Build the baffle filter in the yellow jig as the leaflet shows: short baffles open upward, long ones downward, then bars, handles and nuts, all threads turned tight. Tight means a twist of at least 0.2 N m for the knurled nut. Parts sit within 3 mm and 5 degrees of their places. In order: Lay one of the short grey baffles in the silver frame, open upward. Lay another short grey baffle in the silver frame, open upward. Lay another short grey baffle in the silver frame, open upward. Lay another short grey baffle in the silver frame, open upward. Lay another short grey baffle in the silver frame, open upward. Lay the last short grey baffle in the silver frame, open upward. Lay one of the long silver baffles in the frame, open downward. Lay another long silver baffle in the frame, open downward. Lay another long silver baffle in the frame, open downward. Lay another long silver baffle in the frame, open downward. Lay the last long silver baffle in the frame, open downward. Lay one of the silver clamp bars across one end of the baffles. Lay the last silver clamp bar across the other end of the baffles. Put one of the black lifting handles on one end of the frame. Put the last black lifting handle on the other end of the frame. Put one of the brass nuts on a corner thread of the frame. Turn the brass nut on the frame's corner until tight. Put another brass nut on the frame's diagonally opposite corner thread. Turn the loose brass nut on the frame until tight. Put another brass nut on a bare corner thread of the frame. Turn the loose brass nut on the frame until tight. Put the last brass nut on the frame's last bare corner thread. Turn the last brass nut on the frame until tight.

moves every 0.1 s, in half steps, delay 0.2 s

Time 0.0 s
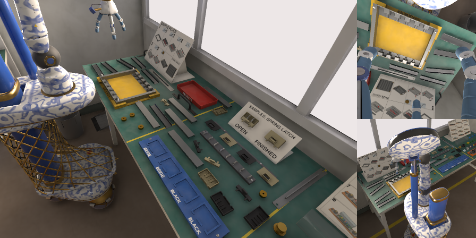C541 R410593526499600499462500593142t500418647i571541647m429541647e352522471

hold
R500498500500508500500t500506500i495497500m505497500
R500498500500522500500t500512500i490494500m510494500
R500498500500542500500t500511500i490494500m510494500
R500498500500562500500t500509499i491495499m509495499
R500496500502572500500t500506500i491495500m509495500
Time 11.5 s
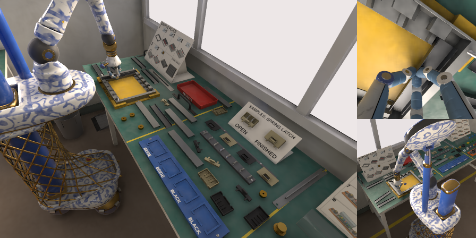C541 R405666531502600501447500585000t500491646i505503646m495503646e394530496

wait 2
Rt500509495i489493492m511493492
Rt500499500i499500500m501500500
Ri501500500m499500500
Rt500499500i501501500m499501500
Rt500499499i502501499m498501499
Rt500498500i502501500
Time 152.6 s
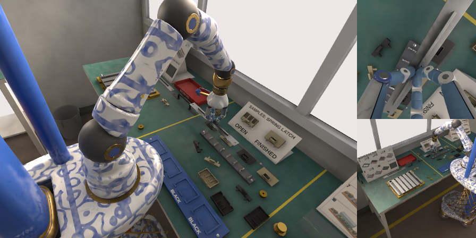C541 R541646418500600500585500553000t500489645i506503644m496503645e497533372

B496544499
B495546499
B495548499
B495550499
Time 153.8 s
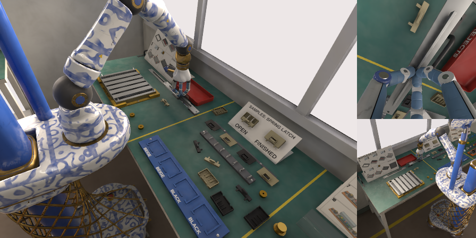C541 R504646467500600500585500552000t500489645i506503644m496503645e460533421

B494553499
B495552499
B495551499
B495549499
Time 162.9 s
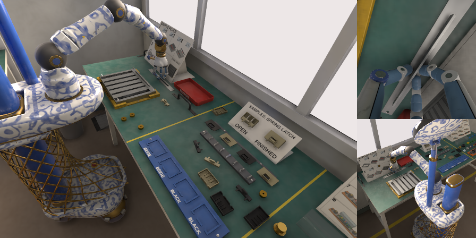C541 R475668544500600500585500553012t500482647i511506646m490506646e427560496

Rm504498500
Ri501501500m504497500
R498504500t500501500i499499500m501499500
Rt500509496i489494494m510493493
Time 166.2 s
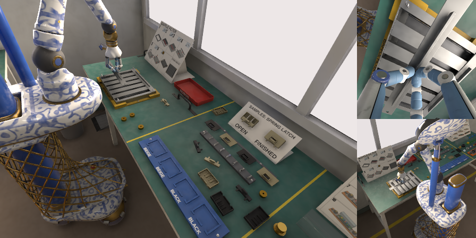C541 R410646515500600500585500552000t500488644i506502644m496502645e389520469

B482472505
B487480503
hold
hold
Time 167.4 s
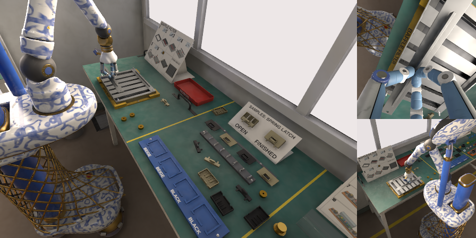C541 R408646501500600500585500553000t500488644i506502644m496502645e388519455

R498532502
R498528502
R500518500
R500506500
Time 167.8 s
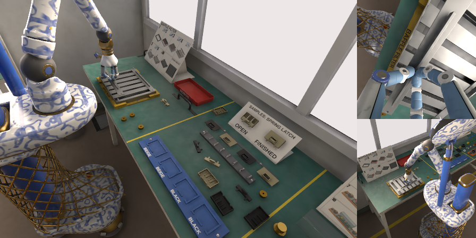C541 R408652502500600500585500553000t500488644i506502644m496502645e390522459

hold
hold
hold
hold
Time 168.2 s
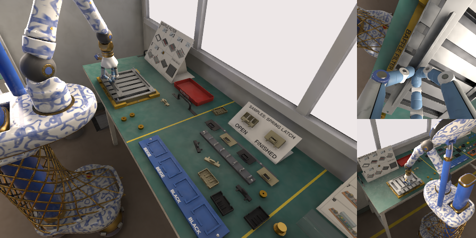C541 R408653502500600500585500553000t500488644i506502644m496502645e390523461

R493502493
R484504486
R479504483
R482504487
R489506492498500500500
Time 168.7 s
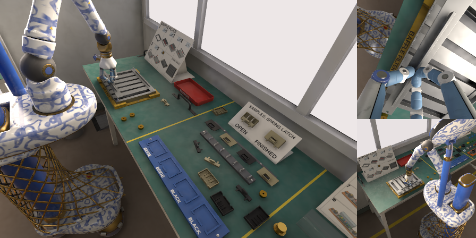C541 R405654500500600500585500553000t500488644i506502644m496502645e389522460

R495506497
R500506498
R500506500
R500504500
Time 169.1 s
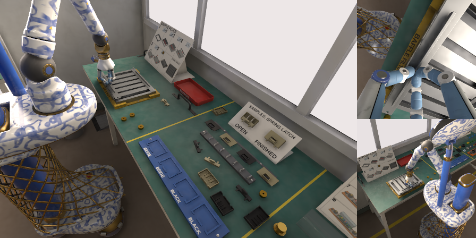C541 R404656499500600499585501553000t500488644i506502644m496502645e389523461

R498504500
R500502500
R502502502
R502502502
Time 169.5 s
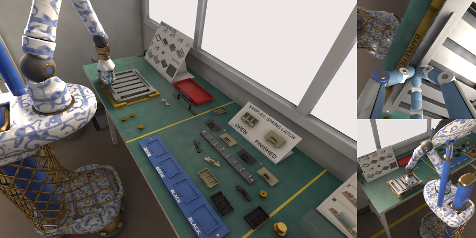C541 R404657499500600499585501553000t500488644i506502644m496502645e389523462

R500502500
R500506498
R500510498
R500512500
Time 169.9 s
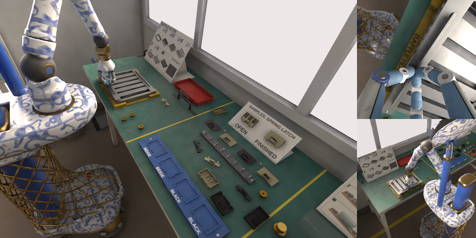C541 R404657499500600499585501553000t500488644i506502644m496502645e389523462

R500510500
R500508500
hold
hold
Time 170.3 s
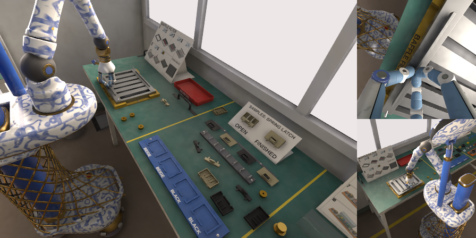C541 R404660499500600499585501553000t500488644i506502644m496502645e390525464

hold
R500500500t500508496i488494493m512493492
Rt500500499i499500500m501500500
Rt500499500i501500500m499500500
Rt500499500i501501500m499501500
Rt500499500i501501499m498501500
Rt500498500i502501500m498501500
Rt500492501i508505501m488506501
Rt500489501i508505501m485508501
Rt500488502i509506502m484509501
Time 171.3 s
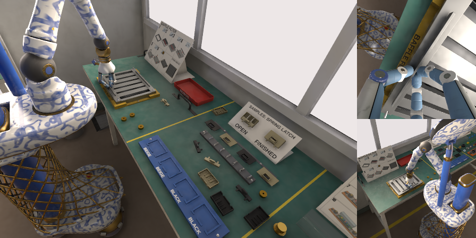C541 R404660499500600499585501553006t500484645i509505645m493504645e390525464

Rt500493501i507505501m488507501
R500490500t500501501i506504502
R500474500t500505501i506504502
R515458496t500506500i501501501m502499501
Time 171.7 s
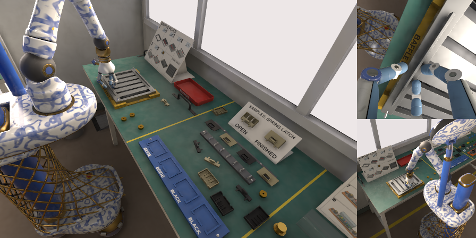C541 R404660499500600499585501553031t500473646i516509645m479512645e390525464

R545452491i499499500m505497501
R583462485i498499499m506497500
R614478478m504498500
R631492473
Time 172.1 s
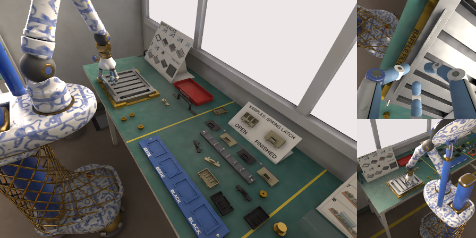C541 R410651498500600500584500554030t500479647i520512647m478512647e392521456

R637498472500500498500
R637500472
R635500473
R635500473
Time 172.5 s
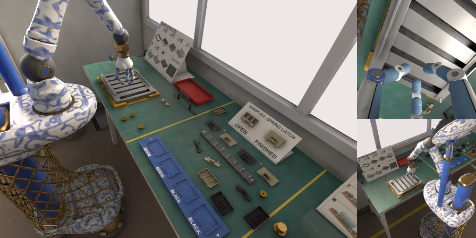C541 R437650492499600500584501554027t500479647i519511646m481511647e405525454

R635500473
R635498473
R636498475
R636500475
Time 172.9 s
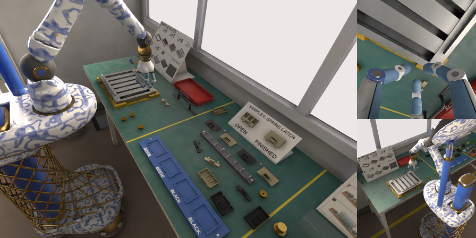C541 R466650487499600500584501554027t500479647i519511646m481511647e420533452

R634500475
R630504476
R620508477501498496500
R595516483
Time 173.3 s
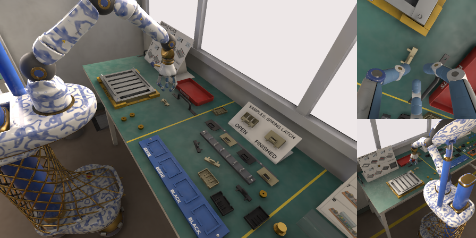C541 R491650482499600500584501554027t500479647i519511646m481511647e431543450

R561524490
R532522497
R510512500500500498500
hold
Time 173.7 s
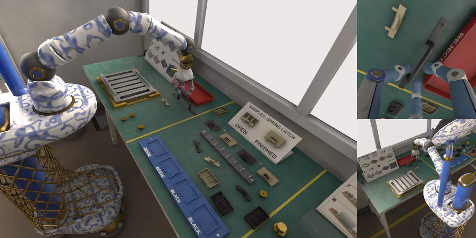C541 R512653478499600500584500554027t500479647i519511646m481511647e443561449

hold
hold
R503512504
R505524507
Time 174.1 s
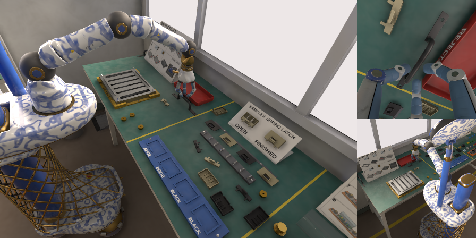C541 R512654478500600500584500554027t500479647i519511646m481511647e443561449

R503536506500502500500
R500542502
R500536500
R500526500
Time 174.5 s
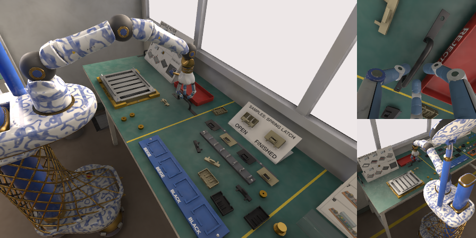C541 R513659479500600500584500554027t500479647i519511646m481511647e444565450

R500512500
hold
R500500500
hold
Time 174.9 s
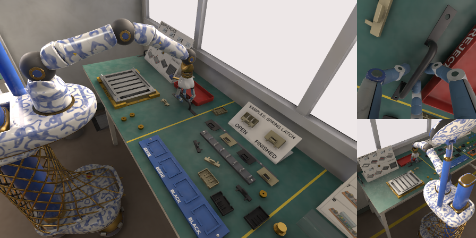C541 R513665479500600500584500554027t500479647i519511646m481511647e445568450

Rt500503500i499499500m503498500
Rt500505500i497498500m505497500
Rt500505500
Rt500505500i497498500m505497500
Rt500505500i496498500m505497500
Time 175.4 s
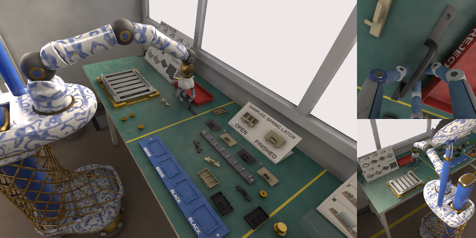C541 R513665479500600500584500554020t500483647i517510646m485509647e445568450

Rt500505500m505497500
Rt500505500i496498500m505497499
Rt500505500i496498500m505497499
Rt500505500i496498500m505497500
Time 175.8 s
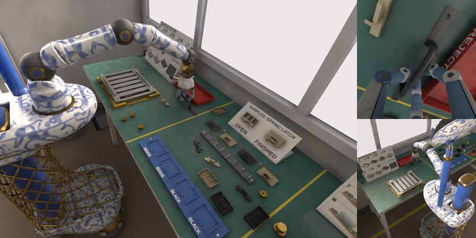C541 R513665479500600500584500554010t500489647i514508646m490506647e445568450

Rt500499500i496498500
Ri496497500m504497499
Rt500499499i496497500
Ri496497500
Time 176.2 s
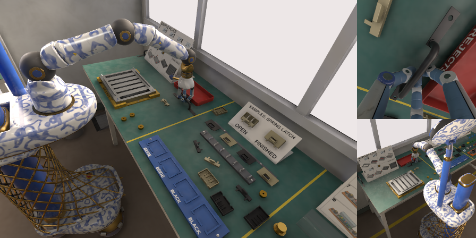C541 R513665479500600500584500554003t500489647i509505647m494504647e445568450

Rt500502499i498499499
Rt500506497i494497496m507496496
Rt500510495i489494492m512493492
R500496500t500512494i486492491m515492490
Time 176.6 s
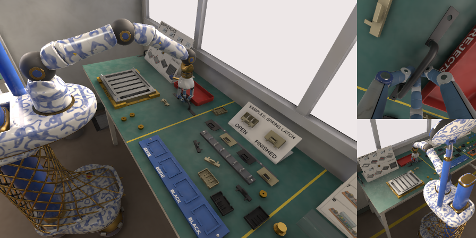C541 R513665479500600500584500554001t500489647i508504647m494503647e445568450

R500482500
R500466500t500510495
R498452500
R494446499500496500500
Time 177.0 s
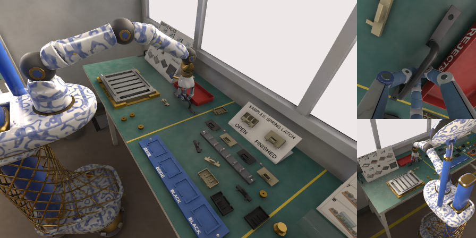C541 R513661479500600500584500554000t500492646i506503646m495503646e444566450

R468448501500478500500
R436452502500458500500
R399468504498436500500
R373484506498418500500
